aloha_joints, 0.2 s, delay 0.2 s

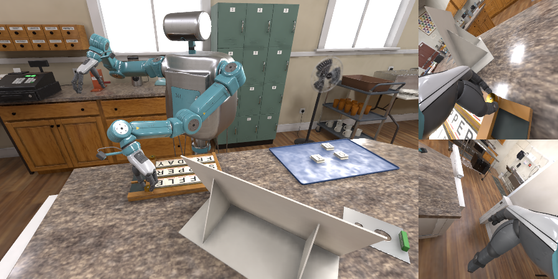R joints 68 72 -29 125 76 -97 42, 421 -343 314, 0 0 -100, 100 0 0, 96, tips 15 -12 123, 21 106 124, 4 106 125. L joints 55 -15 -9 52 -39 -115 102, 558 182 56, 0 -1 -100, 13 -99 1, 12, tips 14 -27 123, 16 -64 124, 6 -43 73. Torso joints 368. Base. Camera 864 675 542, -72 -51 -48, -57 82 -1
[0.959, -0.256, -0.162, 0.908, -0.679, -2.011, 1.775, 0.12, 0.014, -0.027, 0.123, 0.016, -0.064, 0.124, 0.006, -0.043, 0.073, 1.183, 1.265, -0.514, 2.184, 1.320, -1.694, 0.740, 1.00, 0.015, -0.012, 0.123, 0.021, 0.106, 0.124, 0.004, 0.106, 0.125, 0.368, 0.000, 0.000, 0.000]

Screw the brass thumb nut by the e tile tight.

[0.912, -0.221, -0.244, 1.001, -0.634, -2.010, 1.687, 0.00, 0.018, -0.056, 0.113, 0.021, -0.037, 0.113, 0.006, -0.043, 0.071, 1.184, 1.264, -0.514, 2.184, 1.321, -1.695, 0.741, 1.00, 0.015, -0.012, 0.123, 0.021, 0.106, 0.124, 0.004, 0.106, 0.125, 0.368, 0.000, 0.000, 0.000]
